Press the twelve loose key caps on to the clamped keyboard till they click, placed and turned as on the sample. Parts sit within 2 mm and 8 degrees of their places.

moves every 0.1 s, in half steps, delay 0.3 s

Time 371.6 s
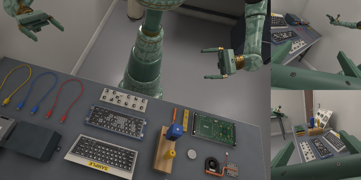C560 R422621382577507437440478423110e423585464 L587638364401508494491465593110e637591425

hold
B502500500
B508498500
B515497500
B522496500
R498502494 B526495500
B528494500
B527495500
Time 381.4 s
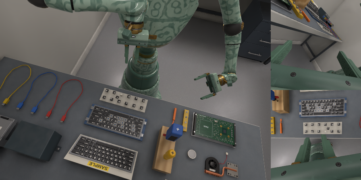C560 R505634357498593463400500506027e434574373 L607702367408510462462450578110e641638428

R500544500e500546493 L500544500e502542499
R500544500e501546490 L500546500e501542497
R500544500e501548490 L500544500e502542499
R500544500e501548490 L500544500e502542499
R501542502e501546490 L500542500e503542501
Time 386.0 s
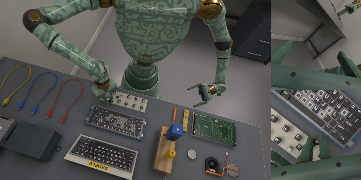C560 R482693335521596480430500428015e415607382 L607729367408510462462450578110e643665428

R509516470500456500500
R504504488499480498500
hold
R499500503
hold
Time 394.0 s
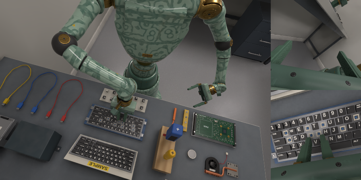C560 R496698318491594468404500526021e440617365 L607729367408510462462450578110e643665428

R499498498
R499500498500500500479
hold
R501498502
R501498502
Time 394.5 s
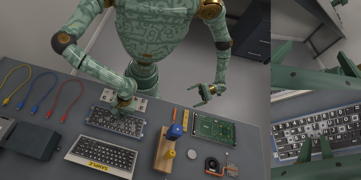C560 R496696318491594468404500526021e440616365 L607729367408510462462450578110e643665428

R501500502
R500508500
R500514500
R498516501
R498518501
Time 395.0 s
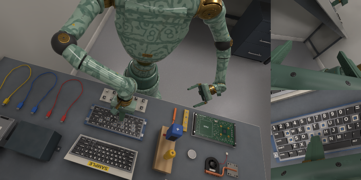C560 R496697318491594468404500526000e440617365 L607729367408510462462450578110e643665428

R498518501501500502500
hold
hold
R498500501
R497484507
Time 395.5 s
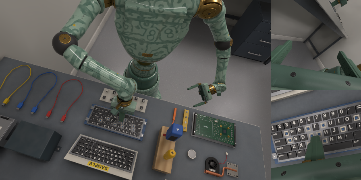C560 R496698318491594467404500526000e441617365 L607729367408510462462450578110e643665428

R495472532
R491470563500500500526
R484482589
R481494599502502499500
R483508588
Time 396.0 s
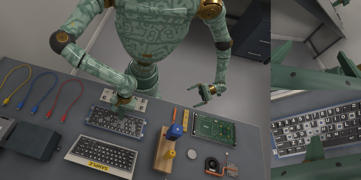C560 R496694322491594468403500526000e439615365 L607729366408510462462450578110e643665428

R488516565e483502511
R494514535
R499504513
R499500503
hold
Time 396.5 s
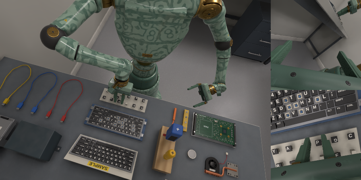C560 R491695343491594468404500527026e430614370 L607729367408510462462450578110e643665428

R498502501
R500510500
R500520500
R500516500
R498508501
hold
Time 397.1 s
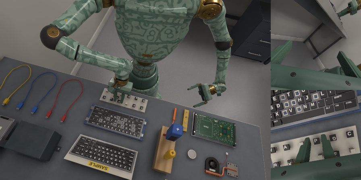C560 R491696343491595469404500527026e430615370 L607729367408510462462450578110e643665428

hold
R500498500500500500474
hold
hold
R501500502
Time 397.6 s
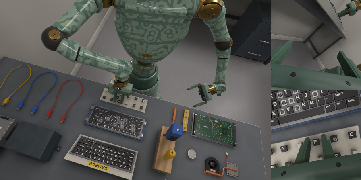C560 R491698343491595469404500527026e430616370 L607729367408510462462450578110e643665428

R499498498
R490484488
R475470473
R454468444
R435478423
R426490412
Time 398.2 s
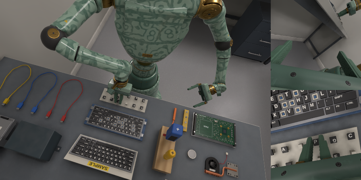C560 R489695340491595469404500527015e429614371 L607729367408510462462450578110e643665428

R429498413
R441510429498498501500
R457518449
R475514473
R492506491
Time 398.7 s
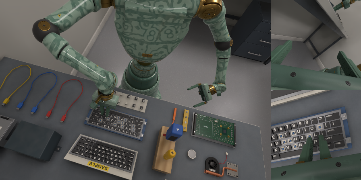C560 R473693319491595469404500526015e423612375 L607729367408510462462450578110e643665428

hold
hold
hold
hold
R500508500
R500514500
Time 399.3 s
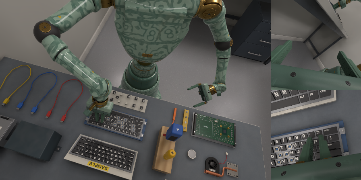C560 R470696316491594468403499526015e423614375 L607729367408510462462450578110e643665428

R500512500499500498500
R500506500499500498510
R499502503500500500506
hold
hold
R500500500
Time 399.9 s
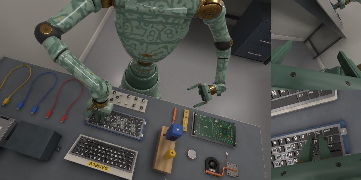C560 R470698316492594468403500526025e423615375 L607729367408510462462450578110e643665428

R501496502
R500490500
hold
R499494498
hold
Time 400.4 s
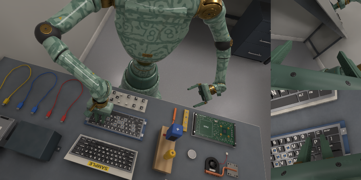C560 R470697316491594468403500526021e423615375 L607729367408510462462450578110e643665428

R500498500500500500479
hold
hold
hold
R500502500
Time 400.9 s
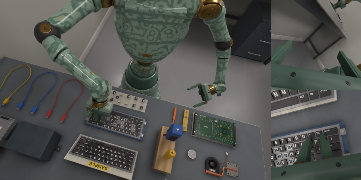C560 R470696316491594468403500526004e423614375 L607729367408510462462450578110e643665428

R500510500e503500498
R500516500e505504497
R500518500e503508498
R498518501e502510499
hold
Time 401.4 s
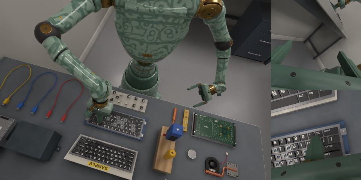C560 R470698315491594468403500526000e423614375 L607729367408510462462450578110e643665428

hold
R498500501
R499484506
R501474528
R504472557500500500526
R505482580500502500500
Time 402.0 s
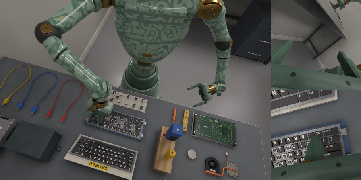C560 R470698316491594468403500526000e423614375 L607729367408510462462450578110e643665429

R505490592
R505500599
R506504597502502499500e476496525
R505512580
R504514557
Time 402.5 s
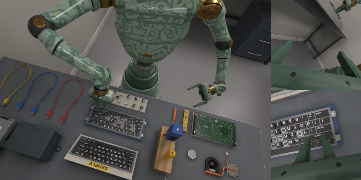C560 R470692333491594468404500527026e415611382 L607729367408510462462450578110e643665429

R502512532
hold
hold
hold
R500510500
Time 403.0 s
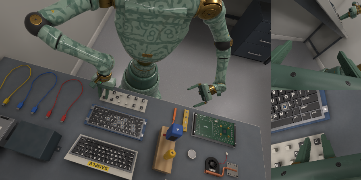C560 R471695348491594468404500528026e412612385 L607729367408510462462450578110e643665429

R500520500
R500516500
R500506500
hold
R499500503500500500474
hold
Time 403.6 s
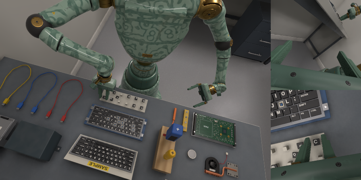C560 R471698348491595469404500528026e413614384 L607729367408510462462450578110e643665429

R500500500
hold
R502498499
R510486489
R522474476
R548470449
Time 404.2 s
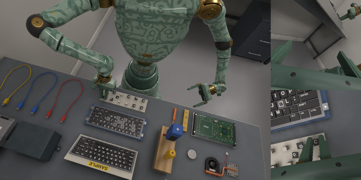C560 R471698348491595469404500528015e413614384 L607729367408510462462450578110e643665429

R563480432500498500500
R573486421
R574492420
R574498423
R572504427e580506455
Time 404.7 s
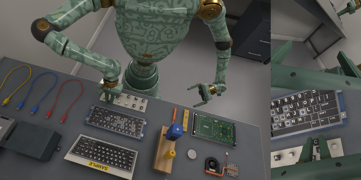C560 R484693335491595469404500527015e425613373 L607729367408510462462450578110e643665429

R558512438
R541518454
R521514477
R507504493
hold
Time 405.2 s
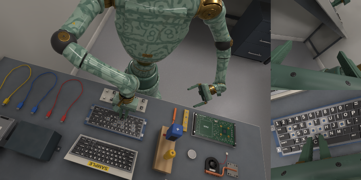C560 R500695318491595469404500527015e443615363 L607729367408510462462450578110e643665429

hold
hold
R497510499
R497516499500498500500
R497514499
R499504498500500500510
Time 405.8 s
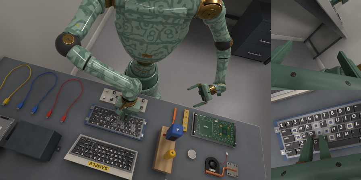C560 R501696317491595469404500527015e444616363 L607729367408510462462450578110e643665429

R500502500500500500506
hold
R500502500500500500500
hold
R500496500
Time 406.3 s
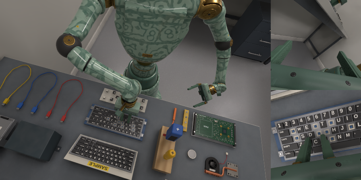C560 R501698317492595469403500526022e445618363 L607729367408510462462450578110e643665429

R500492500
R499490498
hold
hold
R500498500500500500479
hold
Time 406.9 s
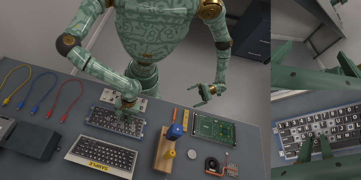C560 R501696317492595469403500526021e444617363 L607729367408510462462450578110e643665429

hold
R500500500
R500502500
R498508501
R498514501
R498516501
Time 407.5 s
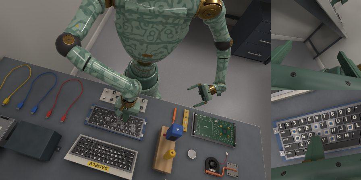C560 R501696317492595469403500526000e445617363 L607729367408510462462450578110e643665429

R500518500
R500518500
hold
hold
R500500500
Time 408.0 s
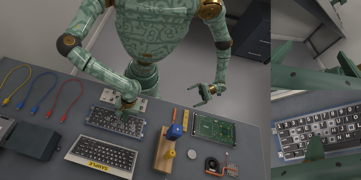C560 R501698317492594468403500526000e445618363 L607728367408510462462450578110e643665428

R503484505
R515472526
R527470552497500499526
R538482573496502501500
R543494580
R540508572498500501500
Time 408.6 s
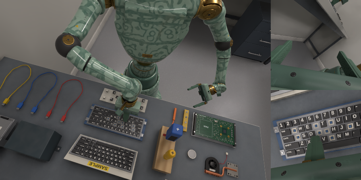C560 R503694320492595469403500526000e444615363 L607729366408510462462450578110e643665429

R528516553498500501500
R514512529
R505504511
hold
R500500500
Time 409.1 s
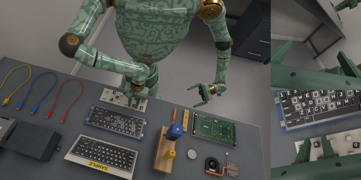C560 R511695337491594466404500527026e449616361 L607729367408510462462450578110e643665429

R500502500
R500510500
R500520500
R500516500
R500508500
hold
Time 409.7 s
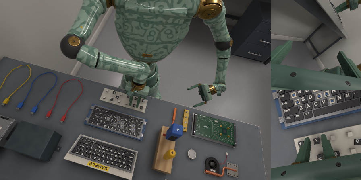C560 R512696337491594466404500527026e449618361 L607729367408510462462450578110e643665429

hold
R500498500500500500474
hold
hold
hold
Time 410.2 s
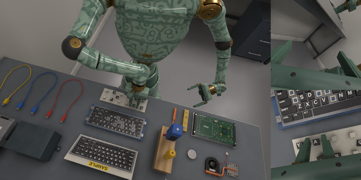C560 R512698337491594466404500527026e450618362 L607729367408510462462450578110e643665429

R499496498
R500484488
R499470472
R497470445
R496480421
R497490408
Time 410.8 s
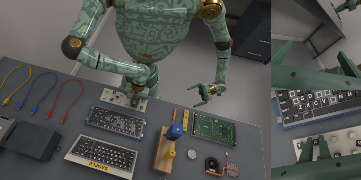C560 R512697336491594466404500527015e449618361 L607729367408510462462450578110e643665429

R497500408
R496512424
R496520447498498501500
R499514472
hold
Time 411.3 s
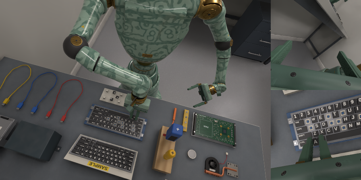C560 R511693315490594467404500527015e454617360 L607729367408510462462450578110e643665429

R500500500
hold
R498502501
R498508501
R497514499
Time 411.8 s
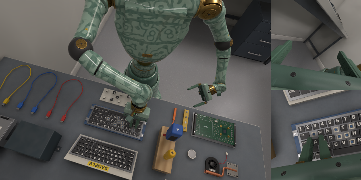C560 R511696309490594466403500526015e456619360 L607729367408510462462450578110e643665429

R499512498
R500504500499500498510
R501502502499500498506
hold
R501496502
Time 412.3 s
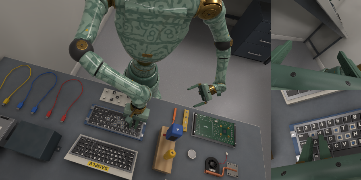C560 R511698309490594466404499526018e456620360 L607729367408510462462450578110e643665429

R503492501
R501490497
hold
hold
R498498501500500500479
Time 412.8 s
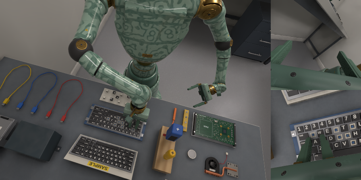C560 R511697309491594466403500526021e456619360 L607729367408510462462450578110e643665429

hold
R500500500
R500500500
R500500500
R500506500
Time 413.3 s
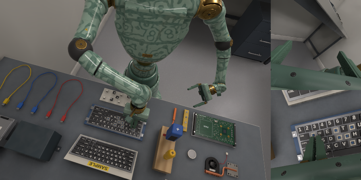C560 R511696309491594466403500526000e456619360 L607729367408510462462450578110e643665429

R500514500
R499518503
R499518503
R498518501
R498518501503500501500
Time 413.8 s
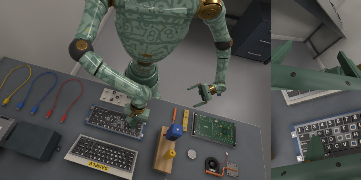C560 R511697309491593466404500526000e456620360 L607729367408510462462450578110e643665429

hold
hold
R499500503
R502484506
R513476530
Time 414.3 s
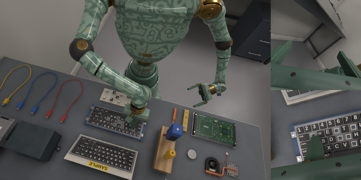C560 R511698309491593465403500526000e456620360 L607729367408510462462450578110e643665428

R524472563500500500526
R535482590e499478498
R540490601e509482496
R544498607
R543504606502500499500
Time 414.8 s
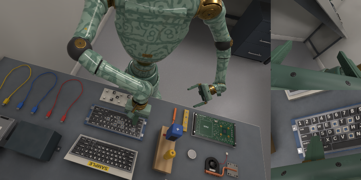C560 R514693317491594466403500526016e455616360 L607729367408510462462450578110e643665429

R537510588e530502495
R526516565e532492494
R513510534e521490496
hold
R499500503
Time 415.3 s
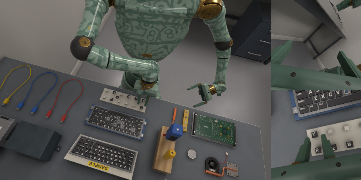C560 R524694342491594466403500526026e461615359 L607729367408510462462450578110e643665428

hold
R501502502500498500500
R501510502
R501518502
R500516500
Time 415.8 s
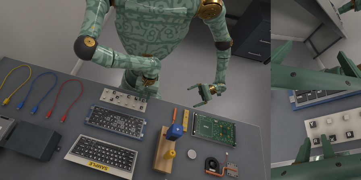C560 R524695345491594466403500526026e462614358 L607729367408510462462450578110e643665428

hold
hold
R500500500500500500474
hold
hold
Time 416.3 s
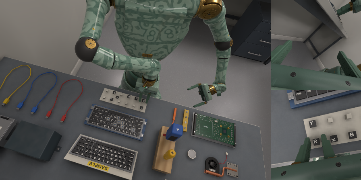C560 R525698345491594466403500525026e463616359 L607729367408510462462450578110e643665428

hold
R497498499
R490486488
R477474472
R454470441
R440478422
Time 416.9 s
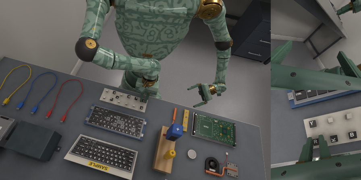C560 R525698345491594466403500525015e463616359 L607729367408510462462450578110e643665428

R430486412
R429492410
R428498409498502501500
R433504412
R444512429
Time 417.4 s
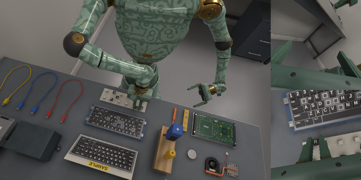C560 R511693327491594467403500525015e450612361 L607729367408510462462450578110e643665428

R460518450
R478514474
R492504491500500500500
hold
hold
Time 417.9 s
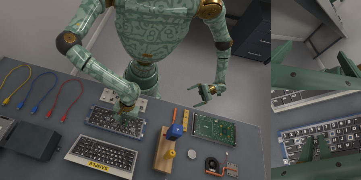C560 R497696309491594467403500526015e446615362 L607729367408510462462450578110e643665428

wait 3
R501498502
hold
R501500502
hold
hold
R500508500
R500516500
R498512501
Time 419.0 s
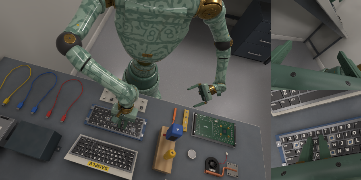C560 R497696308491594467403500526015e446615362 L607729367408510462462450578110e643665428

R499504503500500500510
R499502503500500500506
hold
R500502500
hold
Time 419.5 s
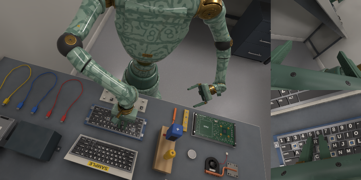C560 R497698308491594467403500526025e446616362 L607729367408510462462450578110e643665428

R500496500
R500492500
R499492498
R499494498
hold
hold
